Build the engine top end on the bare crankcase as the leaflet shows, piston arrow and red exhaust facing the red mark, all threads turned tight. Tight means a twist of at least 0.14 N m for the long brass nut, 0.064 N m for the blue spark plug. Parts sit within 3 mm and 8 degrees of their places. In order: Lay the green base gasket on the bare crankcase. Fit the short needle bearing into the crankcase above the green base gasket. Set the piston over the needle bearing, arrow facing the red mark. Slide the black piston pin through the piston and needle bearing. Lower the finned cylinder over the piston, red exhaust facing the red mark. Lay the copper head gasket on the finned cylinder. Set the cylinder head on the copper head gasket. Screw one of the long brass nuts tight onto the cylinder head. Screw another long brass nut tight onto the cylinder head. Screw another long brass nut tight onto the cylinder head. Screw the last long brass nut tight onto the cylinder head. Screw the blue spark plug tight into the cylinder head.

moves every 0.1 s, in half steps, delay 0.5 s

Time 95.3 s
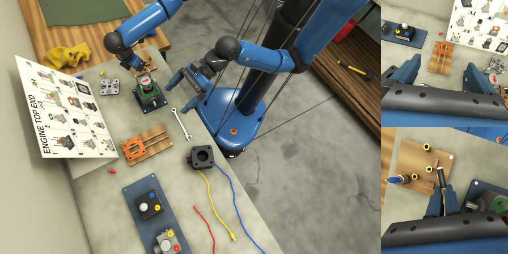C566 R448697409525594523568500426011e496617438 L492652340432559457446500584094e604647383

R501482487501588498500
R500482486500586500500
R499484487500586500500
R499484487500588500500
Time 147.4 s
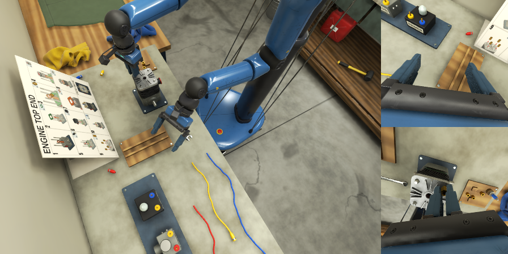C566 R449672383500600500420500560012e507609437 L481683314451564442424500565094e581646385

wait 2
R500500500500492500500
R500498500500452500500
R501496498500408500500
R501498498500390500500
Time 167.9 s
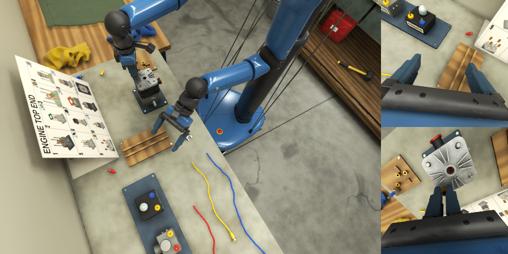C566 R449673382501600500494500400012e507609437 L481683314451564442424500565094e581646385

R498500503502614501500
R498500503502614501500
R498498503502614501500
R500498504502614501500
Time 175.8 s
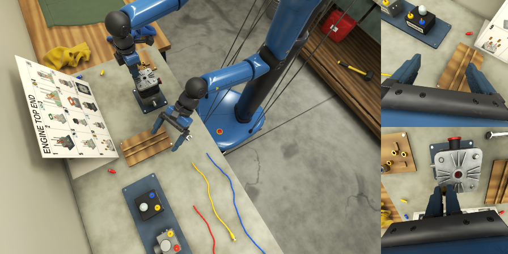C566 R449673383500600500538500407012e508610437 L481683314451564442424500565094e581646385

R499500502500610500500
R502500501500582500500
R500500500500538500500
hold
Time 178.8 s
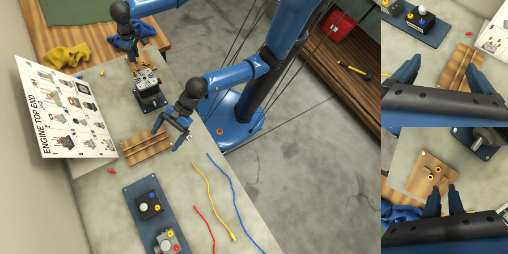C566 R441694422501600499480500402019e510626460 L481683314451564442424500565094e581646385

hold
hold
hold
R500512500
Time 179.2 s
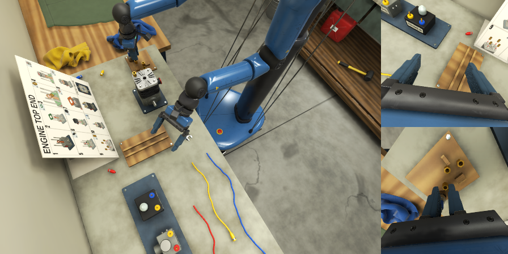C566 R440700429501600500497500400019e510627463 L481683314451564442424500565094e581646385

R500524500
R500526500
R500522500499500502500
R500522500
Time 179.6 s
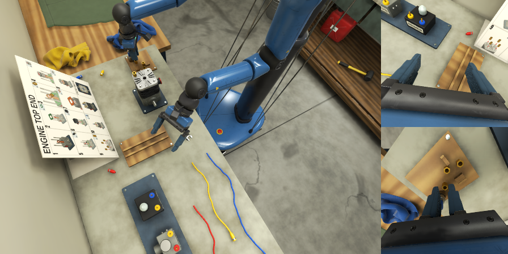C566 R440700429500600500497500400019e510627463 L481683314451564442424500565094e581646385

R502520501
hold
R500502500
hold
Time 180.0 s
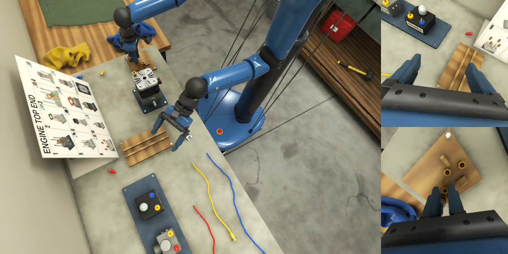C566 R439705429500600500497500400019e509626462 L481683314451564442424500565094e581646385

hold
R500498500500500500488
hold
hold
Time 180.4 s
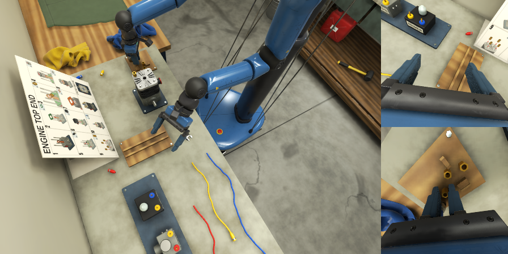C566 R440708429500600500497500400019e508625462 L481683314451564442424500565094e581646385

hold
hold
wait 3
R504480493500484500500
R510458485500464500500
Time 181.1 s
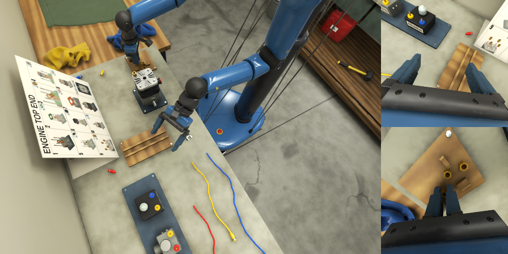C566 R440708429500600500497500400012e508625462 L481683314451564442424500565094e581646385

R516448475500438500500
R518446467500414500500
R521446463500404500500
R522446462500402500500
R521446463500402500500
R520446465500402500500
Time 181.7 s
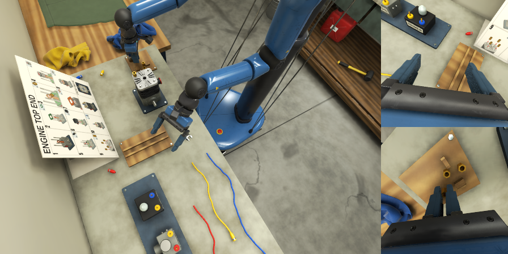C566 R441702426500600499516500401012e511627462 L481683314451564442424500565094e581646385

R521446463500402500500
R522446462500402500500
R523450460500402500500
R522452457500402500500
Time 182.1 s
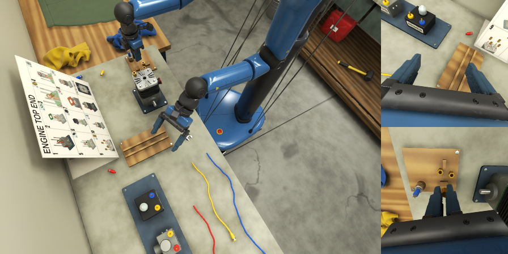C566 R446688417500600500583500445012e514628459 L481683314451564442424500565094e581646385

R524456454500402500500
R525460452500402500500
R529468450500402500500
R531476446500402500500
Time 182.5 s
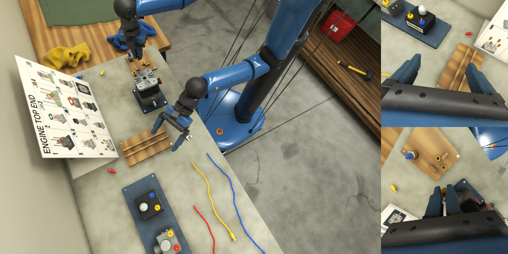C566 R451677409500600500599500517012e515627455 L481683314451564442424500565094e581646385

R532486442500404500500
R533494440500404500500
R533502440498402499500
R532504442498402499500
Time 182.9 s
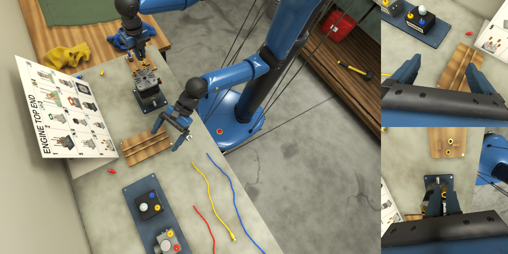C566 R457668398500600500561500580012e516625449 L481683314451564442424500565094e581646385

R529512450498412499500
R525514457499424502500
R513510475499456502500
R504504493500486500500
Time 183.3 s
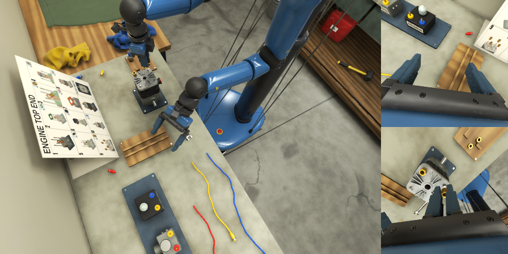C566 R463666387500600501500499600012e518621442 L481683314451564442424500565094e581646385

hold
hold
hold
R500506500
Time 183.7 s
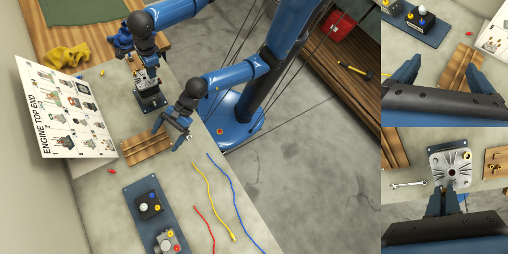C566 R469669376500600500442499581012e520619437 L481683314451564442424500565094e581646385

R500512500
R500512500
R500508500498508499500
R499504502498546499500
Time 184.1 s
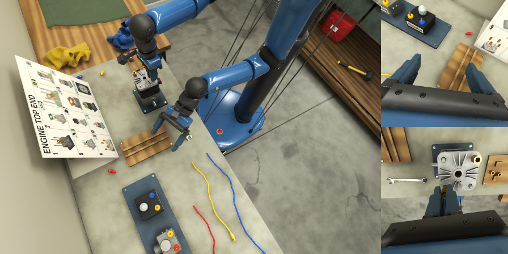C566 R469669376500600500440500580012e519619437 L481683314451564442424500565094e581646385

R500502504500586500500
R500502504500606500500
R500502504500610500500
R501502506502610501500
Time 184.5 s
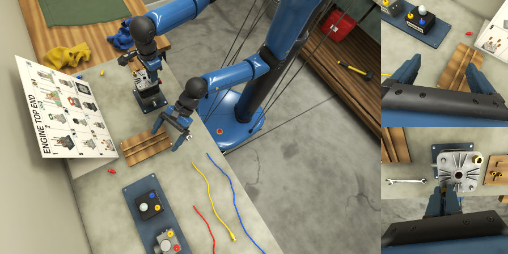C566 R469672376500600500442500581012e519619437 L481683314451564442424500565094e581646385

R502502504503610499500
R502502504501608498500
R502502504500610500500
R503502502500610500500
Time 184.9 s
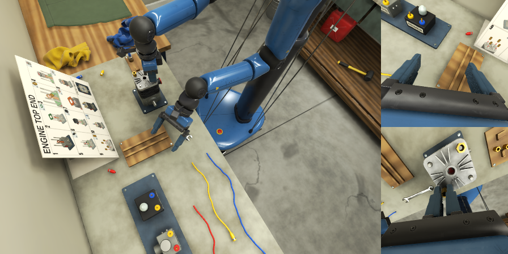C566 R469672377500600499512501599012e520620438 L481683314451564442424500565094e581646385

R503502502500610500500
R504502500501610498500
R504502500501610498500
R503502499500610500500
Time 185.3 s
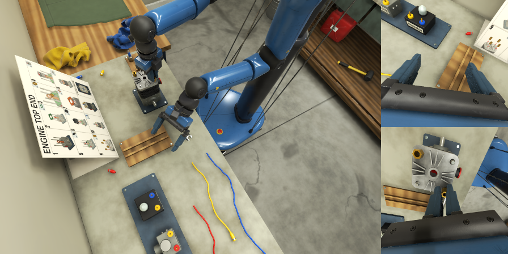C566 R469672377500600500582500557012e520621438 L481683314451564442424500565094e581646385

R503502499500610500500
R504502498500610500500
R502502497501610498500
R502502497501608498500
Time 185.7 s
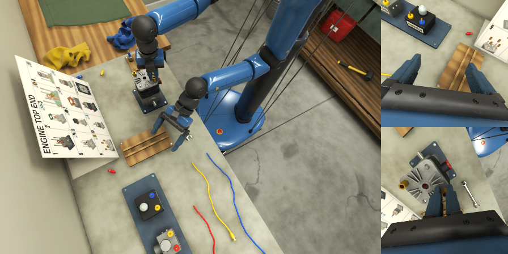C566 R470672378500600500597500477012e521621439 L481683314451564442424500565094e581646385

R499502497500608500500
R499502497500610500500
R499502497500610500500
R498502496500610500500
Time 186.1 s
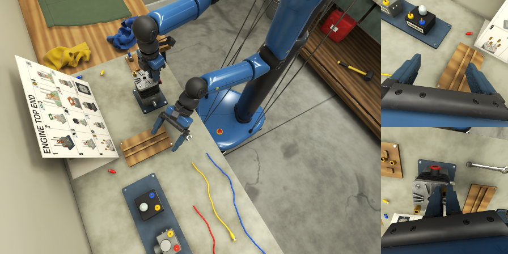C566 R470672377500600500557500418012e521621438 L481683314451564442424500565094e581646385

R497502498500610500500
R497502498500610500500
R496502500501610498500
R496502500500610500500
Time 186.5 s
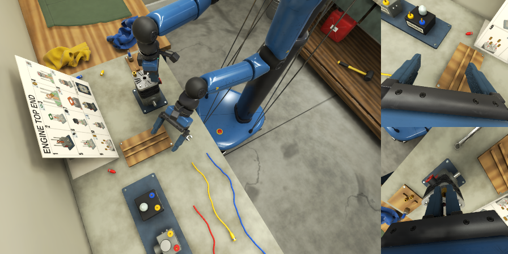C566 R471672376500600500467500405012e521621438 L481683314451564442424500565094e581646385

R497502501500610500500
R496502502500610500500
R496502502500602500500
R499502502500562500500
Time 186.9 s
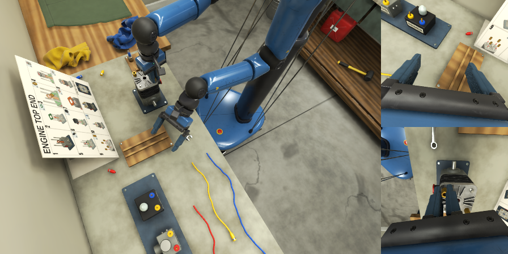C566 R470672376500600500408500462012e520620437 L481683314451564442424500565094e581646385

hold
R499502502501504498500
hold
hold
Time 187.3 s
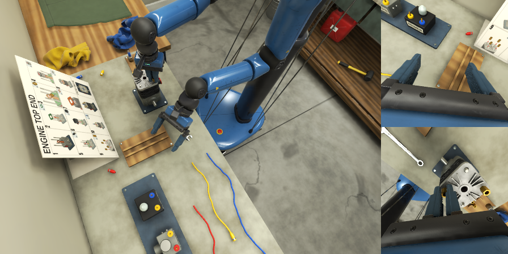C566 R469672376500600500409500541012e520620437 L481683314451564442424500565094e581646385

R500502500500498500510
R500502500500498500507
hold
hold
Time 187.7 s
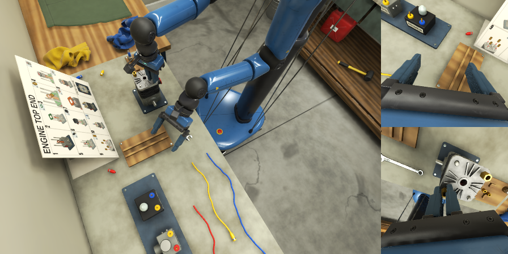C566 R469672376500600500413500550012e520619437 L481683314451564442424500565094e581646385

R500498500500492500500
R502496504500450500500
R505496508499408502500
R504498505499390502500
R502500501500386500500
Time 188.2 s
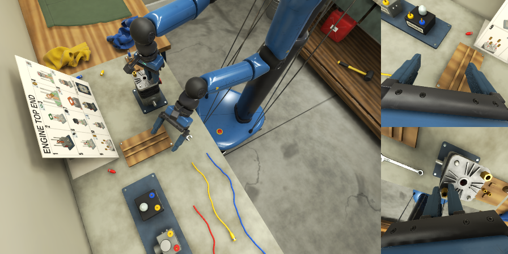C566 R469672376500600500413500550022e520619437 L481683314451564442424500565094e581646385

R500500500500386500500
R500500500500386500500
R500500500500386500500
R500498500500386500500
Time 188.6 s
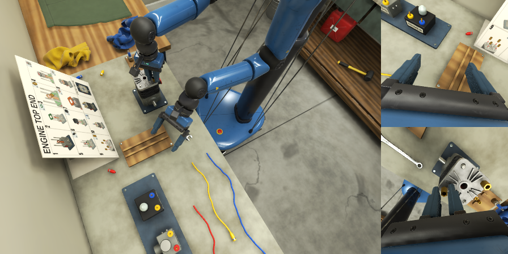C566 R470672377500600500400500505019e520620438 L481683314451564442424500565094e581646385

R500498500500386500500
R500498500500386500500
R500500500500386500500
R500500500500386500500
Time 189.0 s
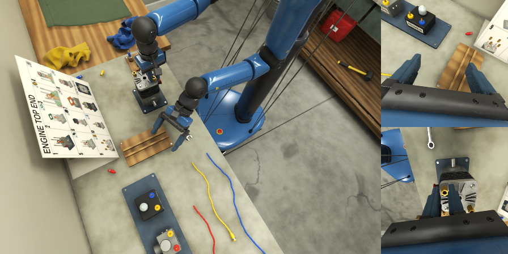C566 R470672377500600500432500427019e520620438 L481683314451564442424500565094e581646385

R500500500500386500500
R502500501500386500500
R502500501500386500500
R500500500500386500500
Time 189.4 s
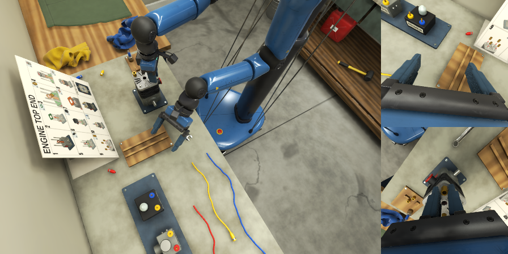C566 R469672377500600500513500401019e520620438 L481683314451564442424500565094e581646385

R500500500500386500500
R500500500500386500500
R500500500500386500500
R500498500500386500500
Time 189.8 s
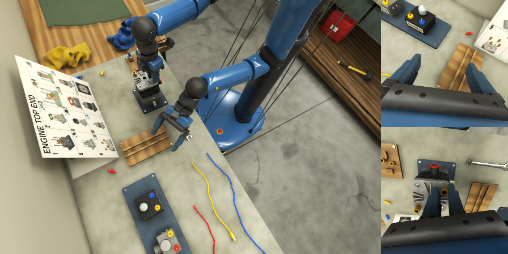C566 R470672377500600500590500456019e520620438 L481683314451564442424500565094e581646385

R502498501500386500500
R502500501500386500500
R500500500500386500500
R500500500498394499500
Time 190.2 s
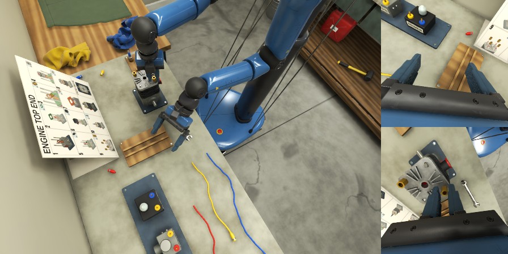C566 R469672376500600500595500530019e520620438 L481683314451564442424500565094e581646385

R500500500498434499500
hold
R500498500499496502500
hold
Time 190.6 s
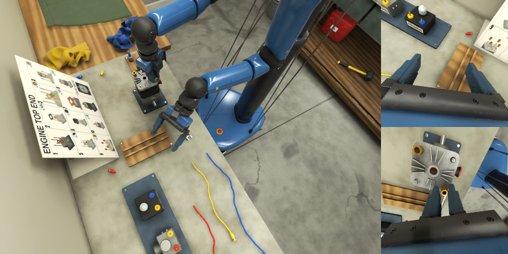C566 R470672377500600500528500596019e520620438 L481683314451564442424500565094e581646385

R502500501
R500500500500502500488
hold
hold
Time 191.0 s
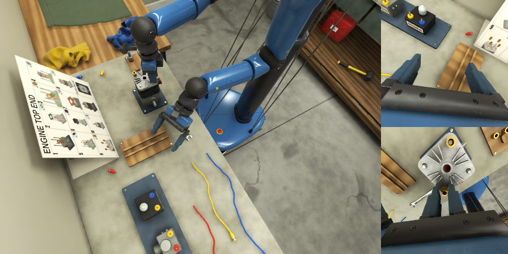C566 R469672376500600500499500600019e520620438 L481683314451564442424500565094e581646385

hold
R500498500500508500500
R500498500500548500500
R500500500500590500500
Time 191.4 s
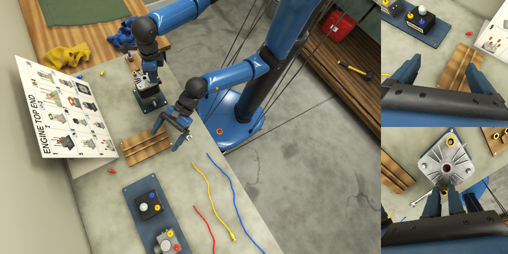C566 R470672376500600500499500600018e520620438 L481683314451564442424500565094e581646385

R500500500501610498500
R500500500501614498500
R500500500500614500500
R500500500500614500500
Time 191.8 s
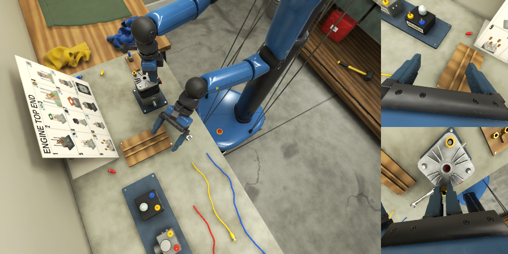C566 R470672377500600500515500599012e520620438 L481683314451564442424500565094e581646385

R500500500501614498500
R500500500501614498500
R500500500500614500500
R500500500500614500500
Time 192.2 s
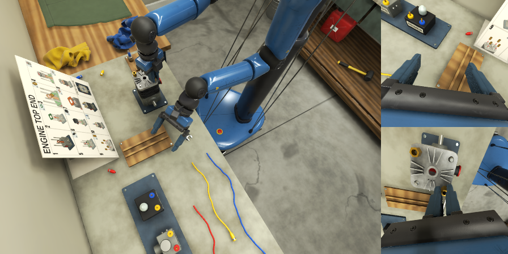C566 R470672377500600500578500562012e520620438 L481683314451564442424500565094e581646385

R500500500501614498500
R500500500501614498500
R500500500500614500500
R500500500500614500500
